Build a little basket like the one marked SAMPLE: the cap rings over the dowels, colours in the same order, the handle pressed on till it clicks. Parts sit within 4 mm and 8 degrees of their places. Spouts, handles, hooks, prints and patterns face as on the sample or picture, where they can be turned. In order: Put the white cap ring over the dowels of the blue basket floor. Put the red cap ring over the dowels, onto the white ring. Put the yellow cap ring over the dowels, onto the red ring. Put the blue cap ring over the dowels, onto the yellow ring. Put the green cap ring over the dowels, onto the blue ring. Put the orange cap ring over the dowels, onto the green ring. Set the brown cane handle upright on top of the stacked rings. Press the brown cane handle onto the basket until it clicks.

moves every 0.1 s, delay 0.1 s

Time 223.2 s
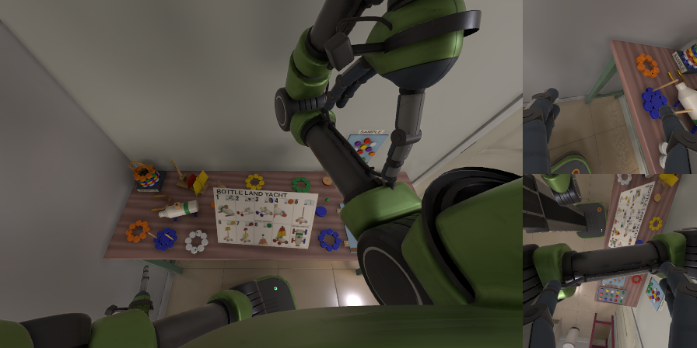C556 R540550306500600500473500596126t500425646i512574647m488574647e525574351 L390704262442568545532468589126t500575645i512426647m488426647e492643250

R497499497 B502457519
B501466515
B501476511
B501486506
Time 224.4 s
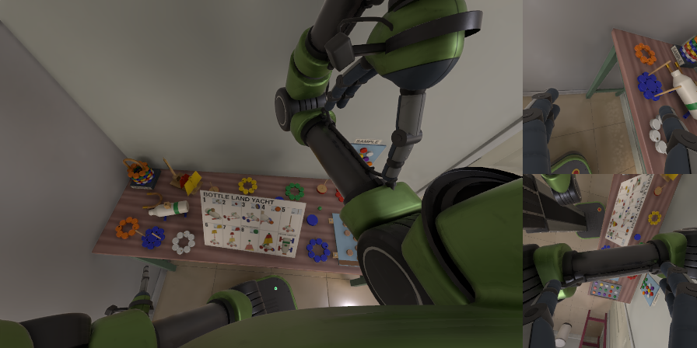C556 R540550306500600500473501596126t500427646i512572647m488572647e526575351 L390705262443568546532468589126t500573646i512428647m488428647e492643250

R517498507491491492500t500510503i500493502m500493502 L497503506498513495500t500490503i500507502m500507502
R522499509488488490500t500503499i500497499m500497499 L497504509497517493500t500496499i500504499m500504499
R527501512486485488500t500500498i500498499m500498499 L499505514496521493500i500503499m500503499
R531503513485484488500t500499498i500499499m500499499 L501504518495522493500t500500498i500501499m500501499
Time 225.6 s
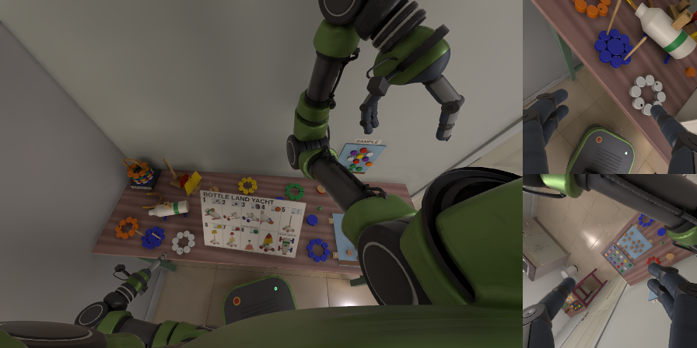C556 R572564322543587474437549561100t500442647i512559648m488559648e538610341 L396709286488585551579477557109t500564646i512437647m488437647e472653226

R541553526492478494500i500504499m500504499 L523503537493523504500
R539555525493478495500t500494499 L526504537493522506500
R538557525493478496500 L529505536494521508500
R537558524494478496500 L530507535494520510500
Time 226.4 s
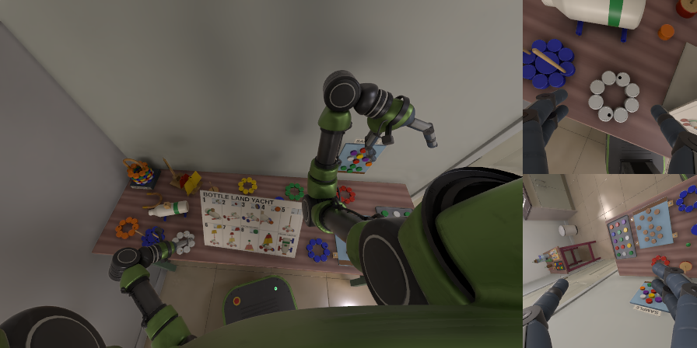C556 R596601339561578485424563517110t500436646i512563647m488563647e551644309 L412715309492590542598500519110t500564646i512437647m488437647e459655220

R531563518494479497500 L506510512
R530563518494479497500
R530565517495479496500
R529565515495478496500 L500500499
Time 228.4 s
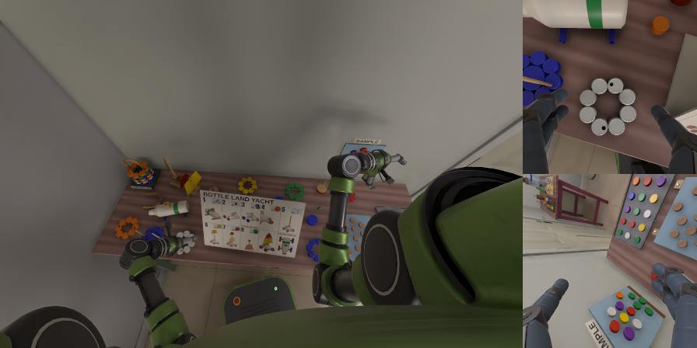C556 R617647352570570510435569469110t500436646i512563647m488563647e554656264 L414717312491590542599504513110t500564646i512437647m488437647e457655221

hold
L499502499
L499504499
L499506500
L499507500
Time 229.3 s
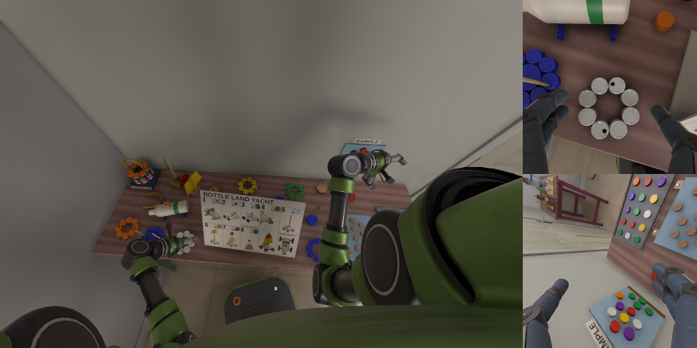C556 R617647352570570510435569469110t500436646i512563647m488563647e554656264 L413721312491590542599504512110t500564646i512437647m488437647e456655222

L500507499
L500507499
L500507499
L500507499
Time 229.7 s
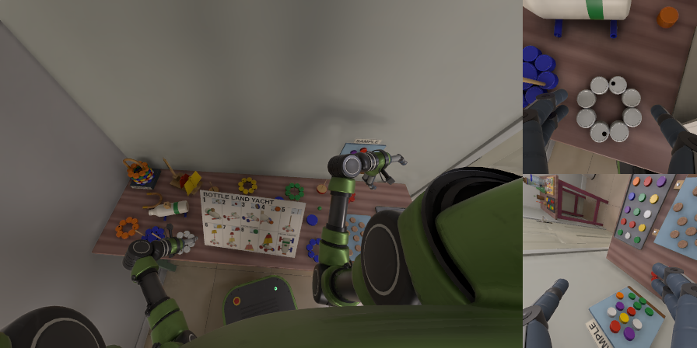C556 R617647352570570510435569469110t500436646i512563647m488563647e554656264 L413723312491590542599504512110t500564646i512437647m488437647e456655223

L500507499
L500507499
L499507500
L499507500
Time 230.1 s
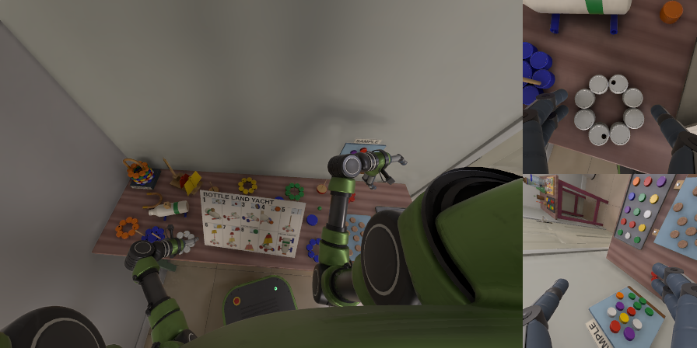C556 R617647352570570510435569469110t500436646i512563647m488563647e554656264 L413726312491590542599504513110t500564646i512437647m488437647e455655223

L499507500
L500508499
L500507499
L500507499
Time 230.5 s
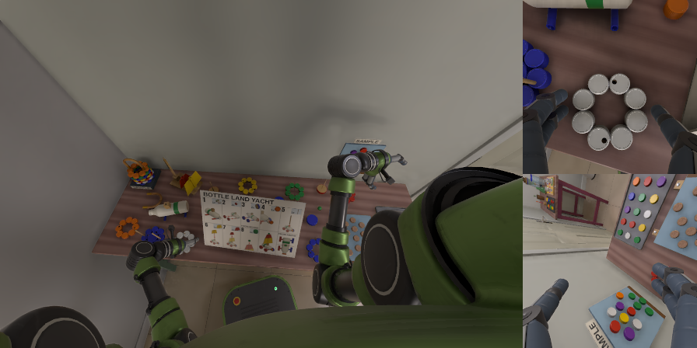C556 R617647352570570510435569469110t500436646i512563647m488563647e554656264 L413728313491590542599504512110t500564646i512437647m488437646e455655224

L500499499
hold
hold
hold
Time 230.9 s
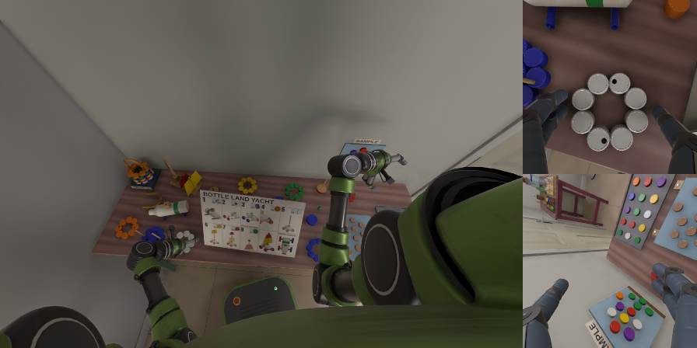C556 R617647352570570510435569469110t500436646i512563647m488563647e554656264 L413728313491590542599504513110t500564646i512437647m488437646e455655224

hold
hold
L500500499t500498500i500503500m500503500
Lt500489500i500511500m500512500
Lt500488500i500512500m500513500
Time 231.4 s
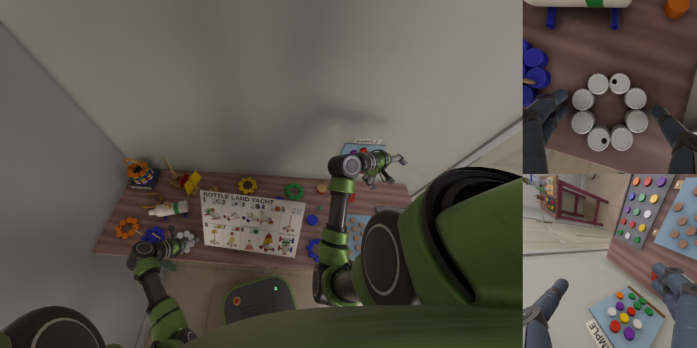C556 R617647352570570510435569469110t500436646i512563647m488563647e554656264 L413728313491590542599504513107t500563646i512439647m488439646e455655224

L500501499499500500500t500489500i500512500m500513500
Lt500493500i500501500m500504501
Li500503500m500505501
L500501499500500500500t500492500i500505500m500508501
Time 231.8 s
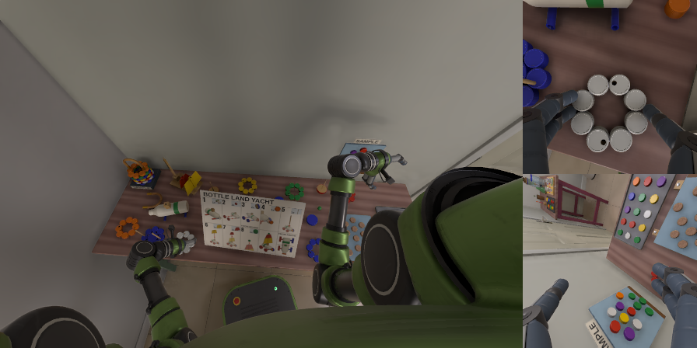C556 R617647352570570510435569469110t500436646i512563647m488563647e554656264 L413728313491591541599504512087t500552645i512450647m488447646e455655224

Lt500490500i500508500m500511500
hold
Lt500489500i500510500m500512500
R502505500500498499500t500502500i500498500m500498500 L500495498
R506515501499494498500t500505501i500496501m500496501 L500484498500498500500i500510500
R511528503498489496500t500501500i500499500m500499500 L500475498499494499500
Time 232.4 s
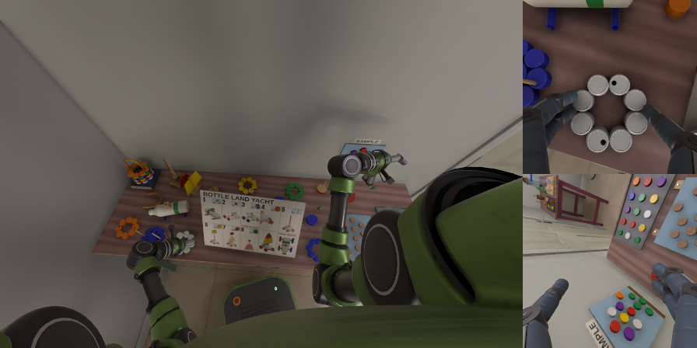C556 R618647352571570510436570468108t500437646i512562647m488562647e553656262 L413727312491591541599505512084t500551645i512451647m488449646e455655223

R515541504497484495500i500501500m500501500 L500470498498488498500
R518548504496481493500t500498499 L500472497497483497500
R518551504495479492500 L499475497496479497500
R516550503495478492500 L498479498496477497500
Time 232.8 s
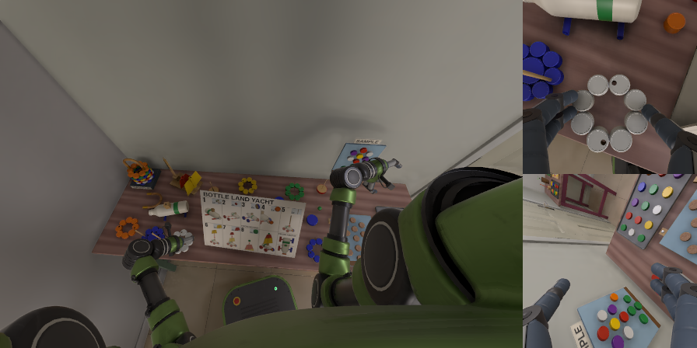C556 R623660354572566520446572455108t500437646i512562647m488562647e551656253 L412719312487592537597503525084t500551645i512451647m488449646e457655220

R513547503495477492500 L497482499497476498500
R511543501495477492500 L497484498497476498500
R509538500494477492500 L496485498498476499500
R507534498493477493500 L496486498498476499500
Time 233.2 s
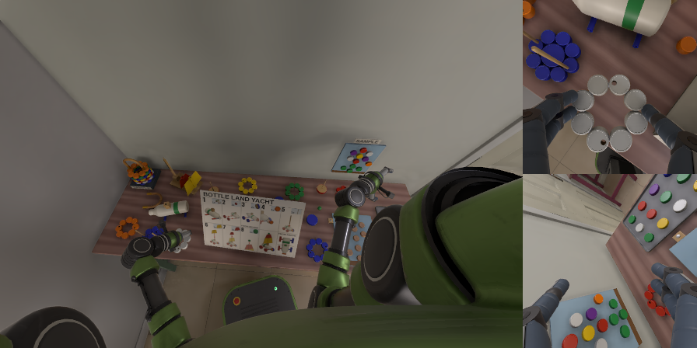C556 R627675355572561534466573440108t500437645i512562647m488562647e546655247 L411713311481594529587502550084t500551645i512451647m488449646e459654217

R504530497492478493500 L496487498498476500500
R502525496492478493500 L497487498498476500500
R499521496492478493500 L496487499499476501500
R497518496491478494500 L496487499499476502500
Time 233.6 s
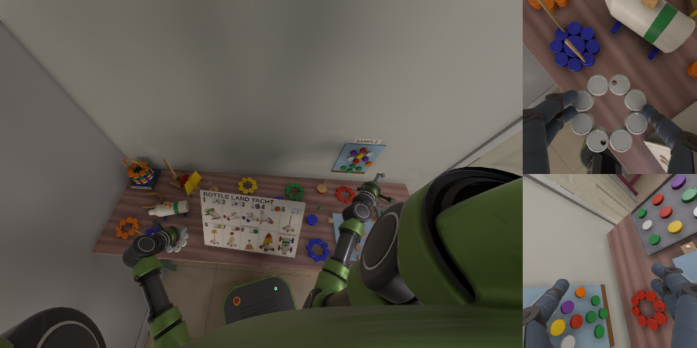C556 R629684355567559545488569428108t500437645i512562647m488562647e542654245 L410709311475594521570503571084t500551645i512451647m488449646e459654214

R495515496490478494500 L495488498500476502500
R494513497489479495500 L495488498500476502500
R493511498488479495500 L495489498501476503500
R493509499488479495500 L494488499501477504500
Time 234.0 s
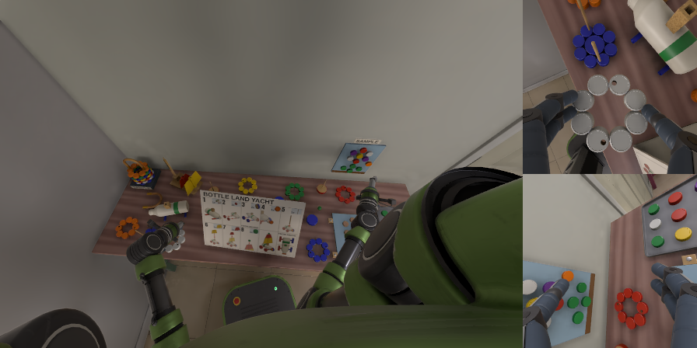C556 R627689354559560554511560421108t500437645i512562647m488562647e539654247 L408705310468594512549505587084t500551645i512451647m488449646e458653212

R493508500488479495500 L494488499501477504500
R493507501488479495500 L494489500501477504500
R492506502488480495500 L494489500502477505500
R492506504487480495500 L494490500502480505500
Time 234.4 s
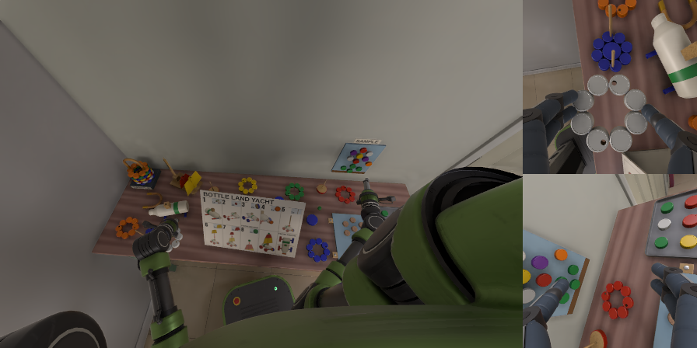C556 R624692355550564559533548419108t500437645i512562647m488562647e540654250 L406701310462592504524506597084t500551645i512451647m488449646e456653211

R493506505487480495500 L495492500502484504500
R493506506487480495500 L497494500502489503500
R493506507488480495500
R493507508488480495500
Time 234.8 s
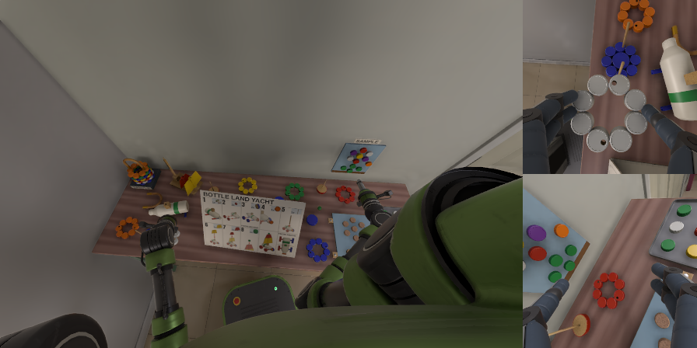C556 R622694357541570559553534423108t500437645i512562647m488562647e544655254 L404699310458591499507504600084t500551645i512451647m488449646e454654212

R493509510488480495500
R493511512487479495500
R493513514487479495500
R494517515487480495500
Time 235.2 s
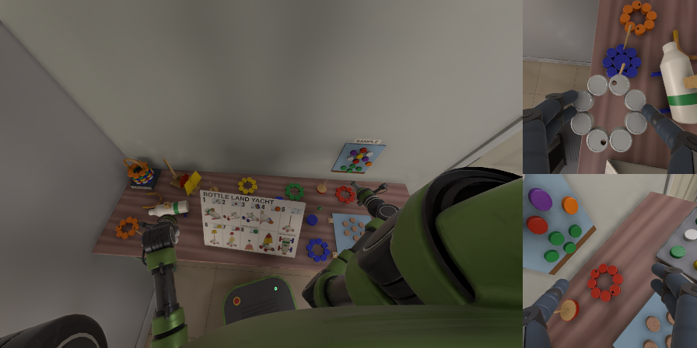C556 R619697360533575558569522431108t500437645i512562647m488562647e549656258 L404699310457590499506504600084t500551645i512451647m488449646e454654212

R494521517487480495500
R493525519487480496500
R494528520487480496500
R494530521487480497500
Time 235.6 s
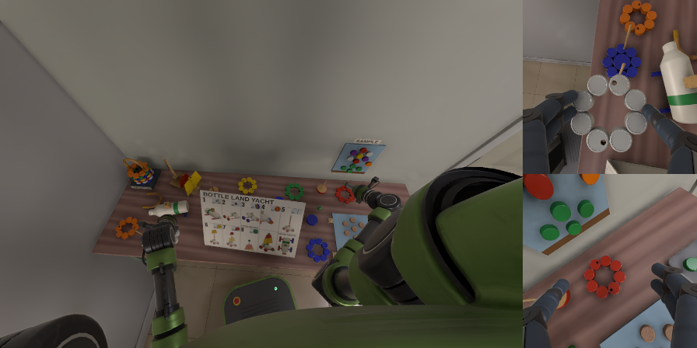C556 R617705366524582552586507449108t500437645i512562647m488562647e559656268 L404699310457590499506504600084t500551645i512451647m488449646e454654211

R495531521487481497500
R496528520488483498500
R498523516490487498500
R499515510493491498500 L499500498
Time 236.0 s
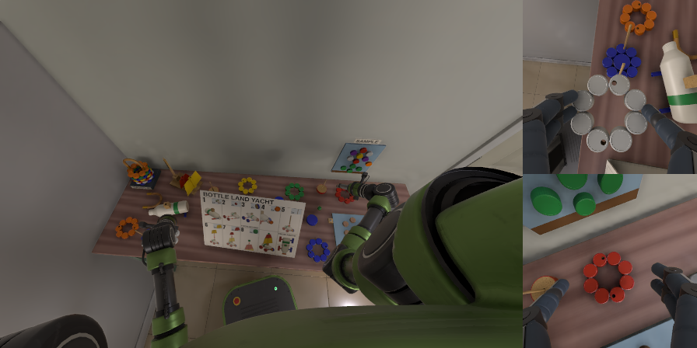C556 R615715373517588544595498467108t500437645i512562647m488562647e567654279 L404699310457590499506504600084t500551645i512451647m488449646e454654211

R499508504 L499500498
hold
hold
hold
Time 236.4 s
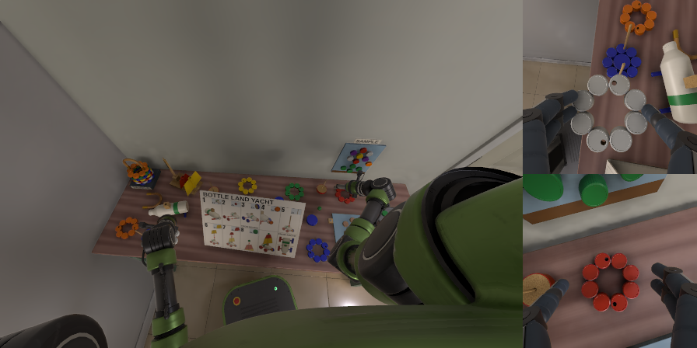C556 R615718374516590541596496473108t500437645i512562647m488562647e569653281 L404699310457590499506504600084t500551645i512451647m488449646e454653211

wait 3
R500499500
hold
hold
R499499499
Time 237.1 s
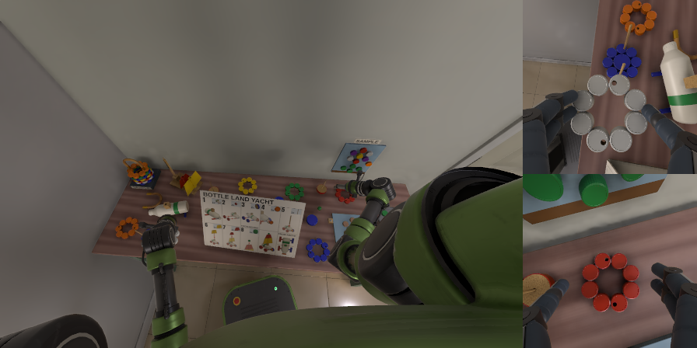C556 R615718375516590541596496473108t500437645i512562647m488562647e569653281 L404699310457590499506504600084t500551645i512451647m488449646e454653211

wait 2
L490499501
L479499504
L464498508499500499500
L454498512
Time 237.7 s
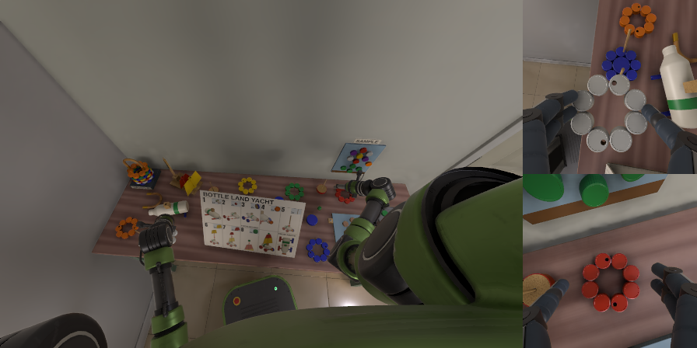C556 R615718375516590541596496473108t500437645i512562647m488562647e569653281 L399699311458591499506504600084t500551645i512451647m488449646e454654215

L448497513
L447498513
L453499511
L461501509
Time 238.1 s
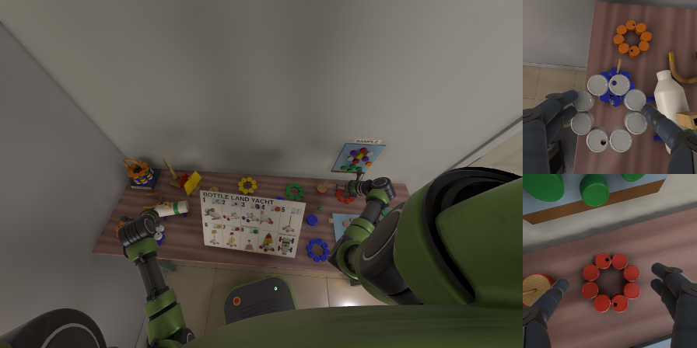C556 R615718375516590541596496473108t500437645i512562647m488562647e569653281 L383698315458591498506505600084t500551645i512451647m488449646e451656226

L472504506
L481508504
L490512501
L496515500
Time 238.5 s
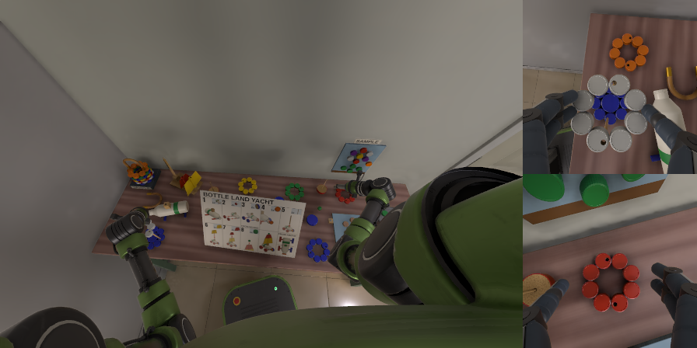C556 R615718375516590541596496473108t500437645i512562647m488562647e569653281 L375701318458591498506505600084t500551645i512451647m488449646e448656231

L499516499
L500517499
L500520499
L500525499
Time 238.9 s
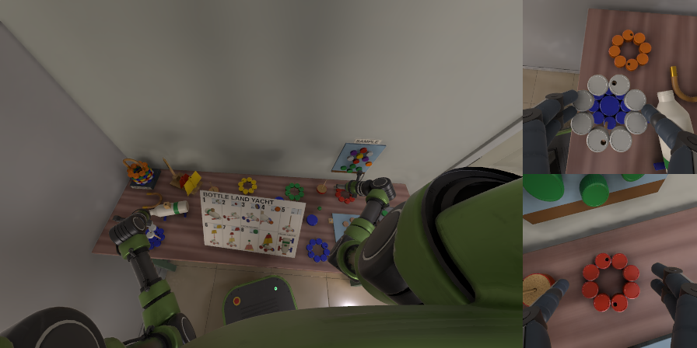C556 R615718375516590541596496473108t500437645i512562647m488562647e569653281 L375706318458591498506505600084t500551645i512451647m488449646e448656231

L500530499
L500534499
L500535499
L500534499
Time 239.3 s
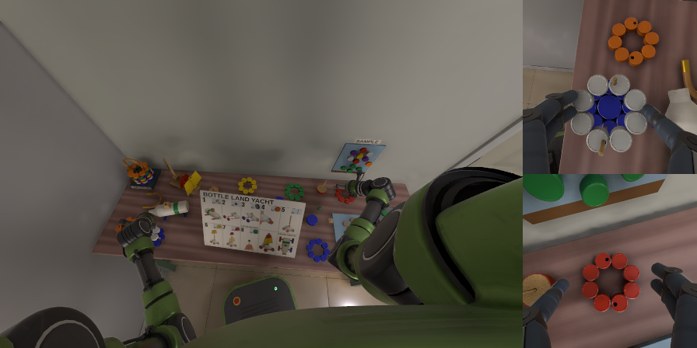C556 R615718375516590541596496473108t500437645i512562647m488562647e569653281 L375717318458591498506505600084t500551645i512451647m488449646e448656232

L500528499
L500521499t500492500i500507500m500508500
L499512499t500497500i500502500m500503500
Lt500501500i500499500m500499500
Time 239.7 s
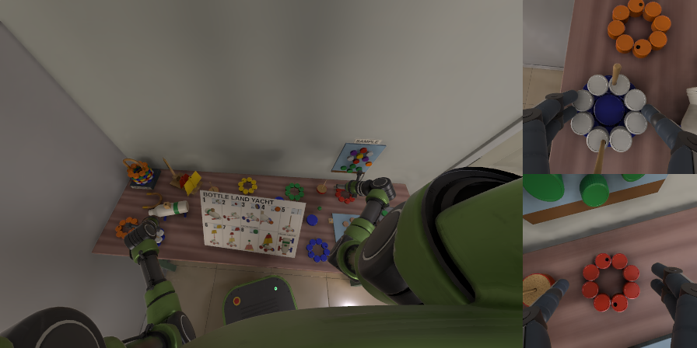C556 R615718375516590541596496473108t500437645i512562647m488562647e569653281 L375724318458591498506505600085t500551645i512451647m488449646e447656232

Lt500502500i500498500m500498500
L500500499t500503500i500496500m500497500
Lt500504500i500495500m500496500
Lt500504500i500496500m500496500
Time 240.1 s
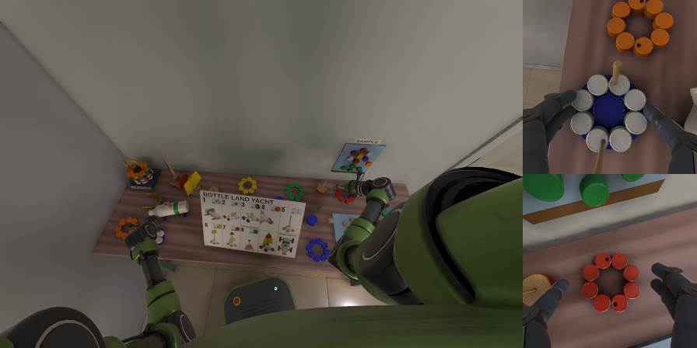C556 R615718375516590541596496473108t500437645i512562647m488562647e569653281 L375725318458591498506505600091t500554645i512447647m488446646e447656233

Lm500499500
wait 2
R500509500 L500488499t500502500i500497500m500498500
R501518500 L500474499
R501523500 L499455499
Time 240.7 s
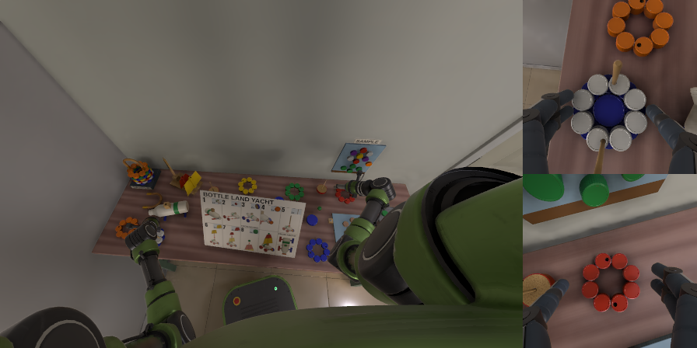C556 R615719375516590541596496473108t500437645i512562647m488562647e570653282 L375723318458591498506505600097t500558645i512444647m488444646e447656232

R501522500 L501442499500501500500
R500517499 L505434499500503500500
R500513499t500505501i500497500m500497500 L512432498500506499500
R499507499t500513501i500489500m500489500 L524439498501512498500
